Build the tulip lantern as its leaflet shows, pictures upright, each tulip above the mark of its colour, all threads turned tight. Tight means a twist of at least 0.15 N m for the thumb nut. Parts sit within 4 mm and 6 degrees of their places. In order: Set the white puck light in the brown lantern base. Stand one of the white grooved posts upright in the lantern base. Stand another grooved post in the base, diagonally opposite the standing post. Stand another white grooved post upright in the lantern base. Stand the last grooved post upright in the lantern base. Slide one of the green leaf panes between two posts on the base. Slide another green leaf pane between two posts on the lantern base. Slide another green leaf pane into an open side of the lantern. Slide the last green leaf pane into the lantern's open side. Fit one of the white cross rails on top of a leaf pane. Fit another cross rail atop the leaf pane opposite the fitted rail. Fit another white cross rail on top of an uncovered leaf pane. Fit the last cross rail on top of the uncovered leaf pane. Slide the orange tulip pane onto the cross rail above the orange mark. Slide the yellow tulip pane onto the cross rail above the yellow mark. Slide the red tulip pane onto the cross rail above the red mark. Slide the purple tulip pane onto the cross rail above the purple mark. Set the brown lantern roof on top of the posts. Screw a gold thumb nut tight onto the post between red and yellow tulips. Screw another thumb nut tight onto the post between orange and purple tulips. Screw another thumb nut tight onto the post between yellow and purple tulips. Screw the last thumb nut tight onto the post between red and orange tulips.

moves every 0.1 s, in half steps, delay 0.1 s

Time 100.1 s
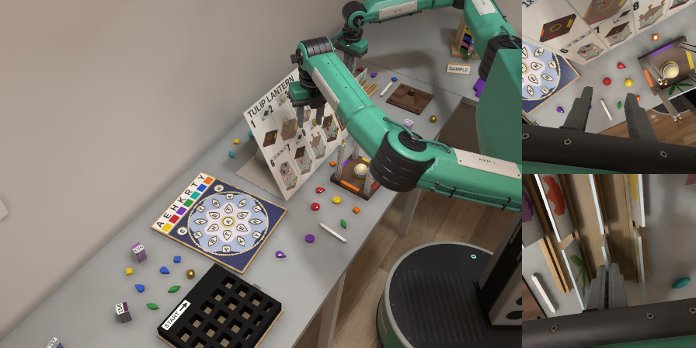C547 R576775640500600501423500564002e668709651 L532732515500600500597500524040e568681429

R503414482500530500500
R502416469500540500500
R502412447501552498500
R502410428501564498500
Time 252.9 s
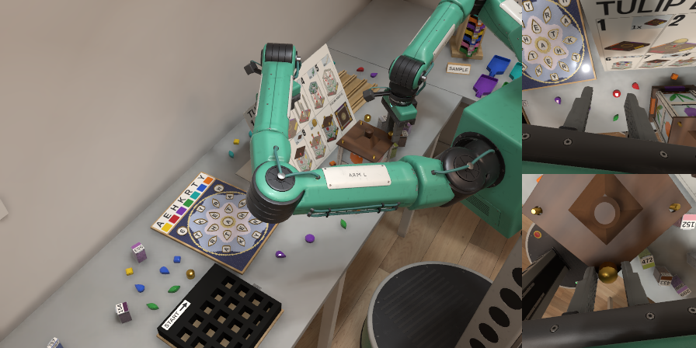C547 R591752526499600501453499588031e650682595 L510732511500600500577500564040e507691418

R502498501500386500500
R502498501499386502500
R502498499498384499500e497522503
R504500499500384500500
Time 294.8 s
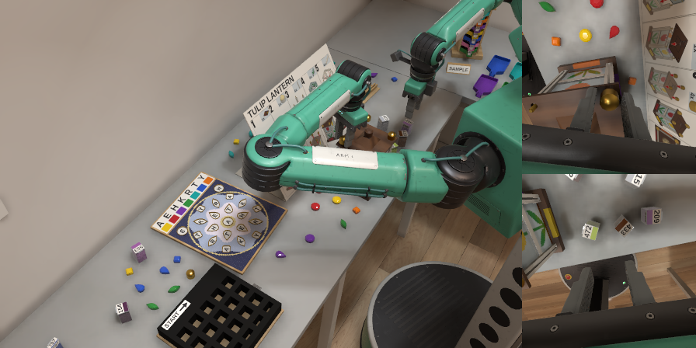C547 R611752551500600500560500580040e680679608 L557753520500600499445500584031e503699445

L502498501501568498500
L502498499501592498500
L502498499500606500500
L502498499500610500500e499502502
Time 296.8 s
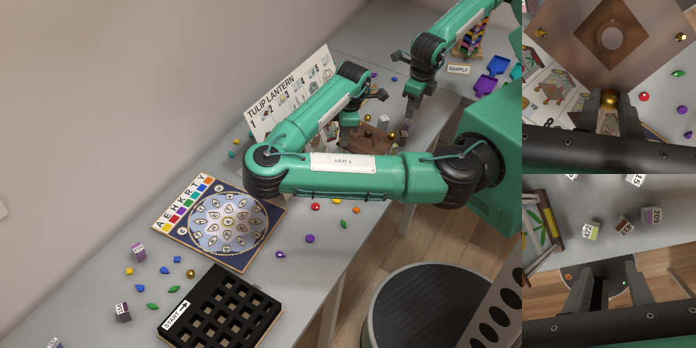C547 R611752551500600500560500580040e680678608 L557753520500600501478501402022e502704445

L502498499498612499500e500504506
L502498499498612499500
L502498499498614499500
L502498499498612499500e500502506
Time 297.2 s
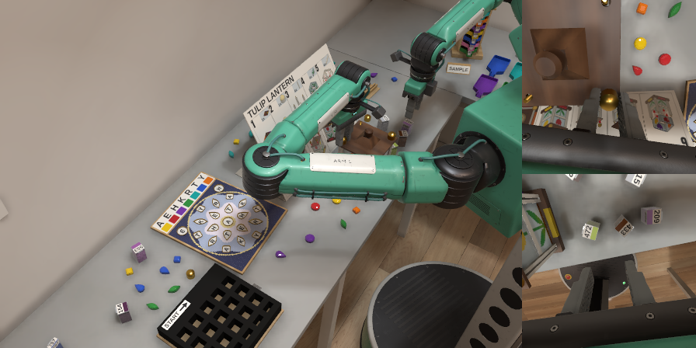C547 R611752551500600500560500580040e680679608 L557753520501600500412501452022e502706445

L502498499498610499500
L502498499500598500500
L502498499500574500510
L502498499500514500509e501494502
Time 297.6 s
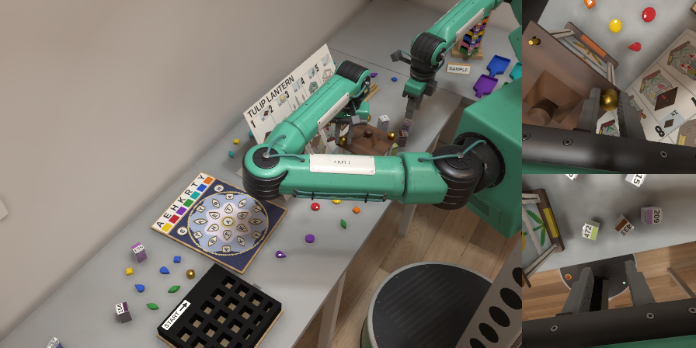C547 R611752551500600500560500580040e680679608 L557753520501600500404500526024e502706445

L504498499500452500500
L504498501499412502500
L502498501499394502500
L502498499500388500500
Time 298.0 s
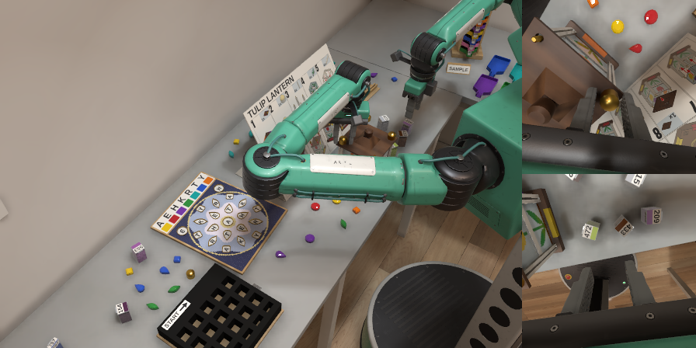C547 R611752551500600500560500580040e681679608 L557753520500600500401500487031e502705446

L502498499500386500500e501490498
L502498499499388502500
L502498501501388502500
L502498501502388501500
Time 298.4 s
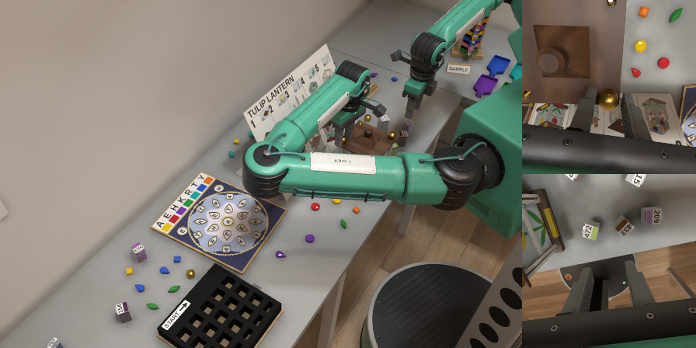C547 R611752551500600500560500580040e681679608 L557753520501600500444500417031e502704445

L502498499500388500500
L502498499499388502500e499490502
L502498501499388502500
L502498501502388501500
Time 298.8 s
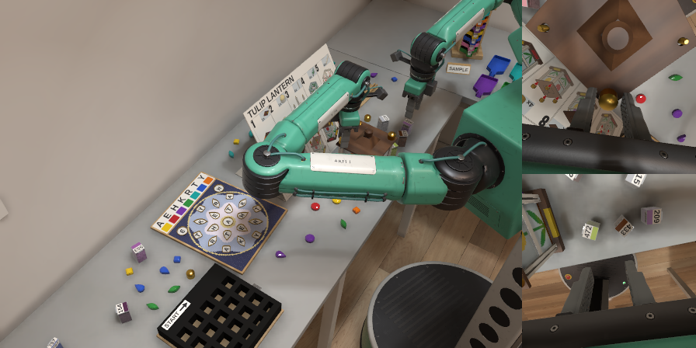C547 R611752551500600500560500580040e680679608 L557753520500600500526500403031e502703445

L502500499502388501500
L502498499499388502500e499490502
L502498499499388502500
L504498501500388500500
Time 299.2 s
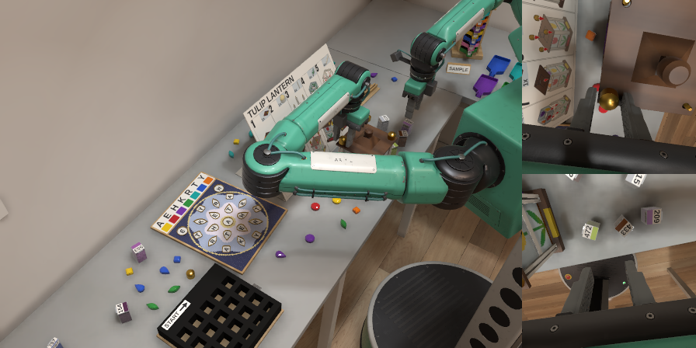C547 R611752551500600500560500580040e680679608 L557753520500600500584500446031e502702445

L502498499500388500500
L502498499499388502500e501490504
L502498499499388502500
L502496499501388502500
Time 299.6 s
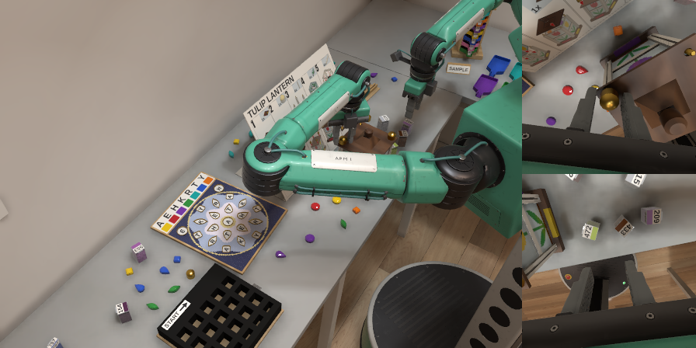C547 R611752551500600500560500580040e680679608 L557753520500600500593500538031e502700445

L502498499501388502500
L502498501500388500500e501496504
L502498501500388500500
L502498499499388502500e501494504
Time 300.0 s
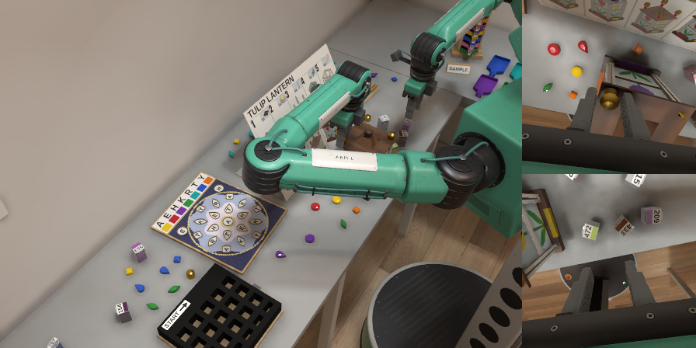C547 R611752551500600500560500580040e680679608 L557753520500600500533500594031e502700445

L504500499499390502500
L504498501500400500500e501490502
L502498499500418500500
L502498499500454500500
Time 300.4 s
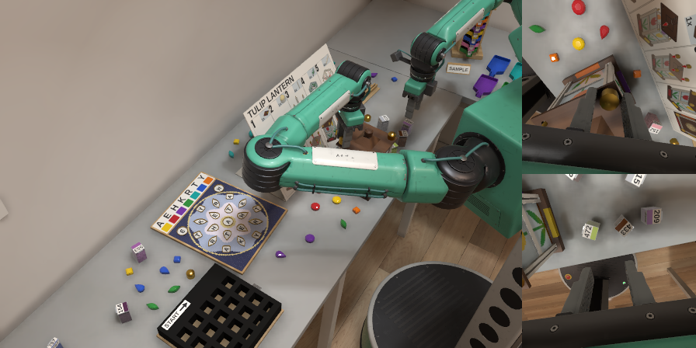C547 R611752551500600500560500580040e680679608 L557753520500600500457500590031e503698445

L502498499500486500500
hold
hold
L502498499500532500469
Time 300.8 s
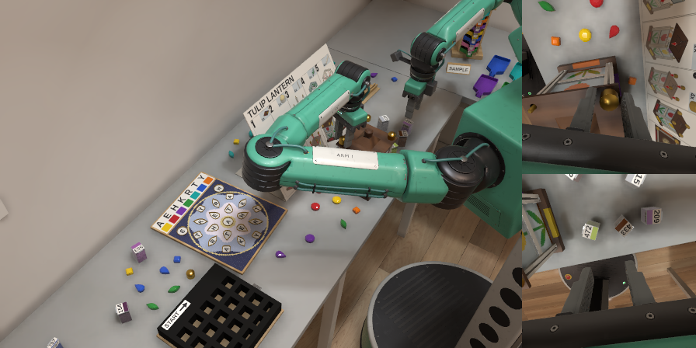C547 R611752551500600500560500580040e680679608 L557753520501600500446501584031e503698445

L502498499500568500500
L502498501500592500500
L502498501500606500500e499504504
L502498499500612500500
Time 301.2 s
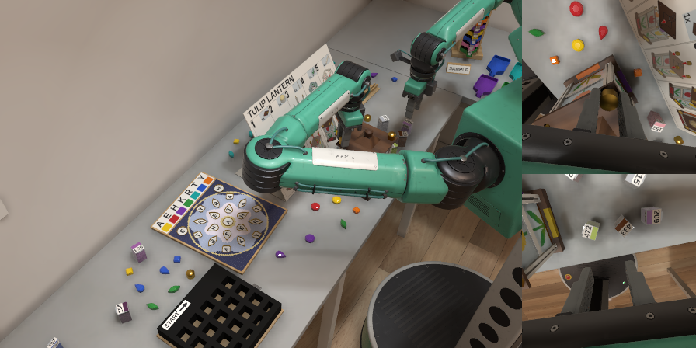C547 R611752551500600500560500580040e680679608 L557753520500600500496500600022e503699445

L504498499500612500500
L504498499500612500500e499504502
L502498499501612498500
L502498499499612498500
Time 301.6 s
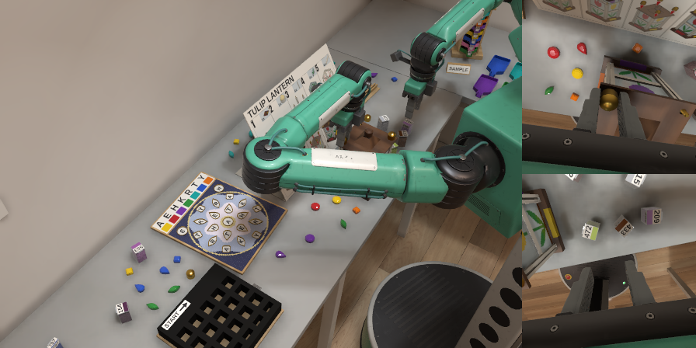C547 R611752551500600500560500580040e680679608 L557753520499600501573500569022e502701445

L502498499498612499500e499506504
L502498499500612500500
L502498499500612500500
L502498499498612499500e499500502
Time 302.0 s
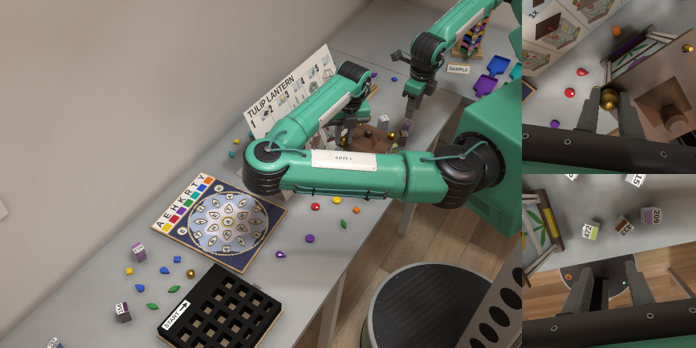C547 R611752551500600500560500580040e680679608 L557753520500600501600500502022e502702445

L502498499498614499500
L502498499498612499500
L502498499499612498500
L502498499499612498500e499504502
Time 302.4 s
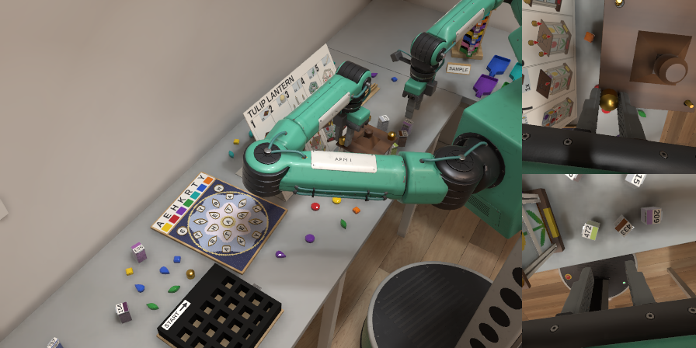C547 R611752551500600500560500580040e681679608 L557753520500600501559501419022e502703445

L502498499498612499500
L502498499498612499500
L502498499498612499500
L502498499498612499500e499504504
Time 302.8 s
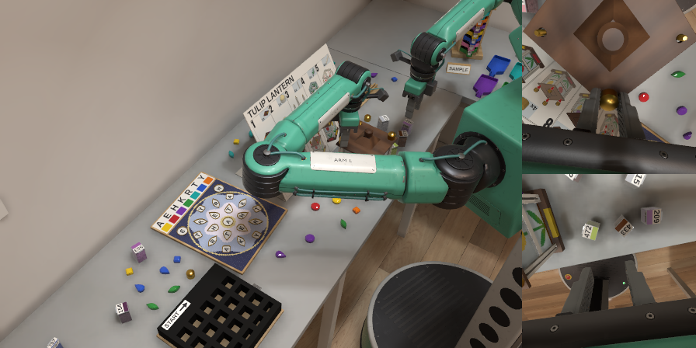C547 R611752551500600500560500580040e680679608 L557754520500600501478501402022e502705445

L502498499498614499500
L502498499498614499500
L502498499498612499500e499504504
L502498499498612499500
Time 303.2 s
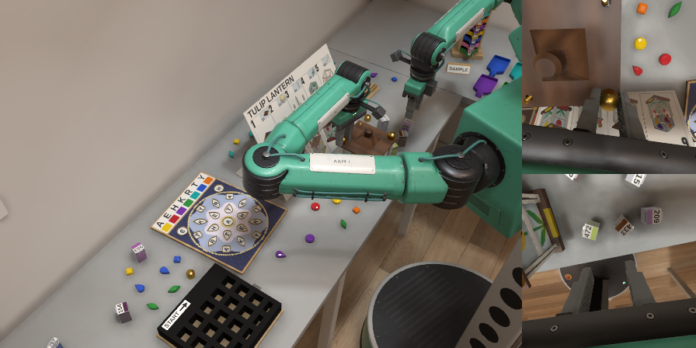C547 R611752551500600500560500580040e680679608 L557754520501600500412501452022e502705445

L502498499498610499500e499500504
L502498499500598500500
L502498499500576500510
L502498499500514500500
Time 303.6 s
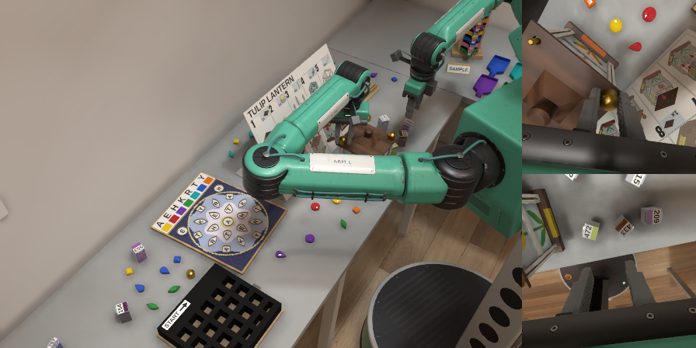C547 R611752551500600500560500580040e680679608 L557754520500600500404500526022e502706445

L502498499500450500500
L502498499499412502500e499496502
L502498499499396502500
L502498501500390500500e501494502
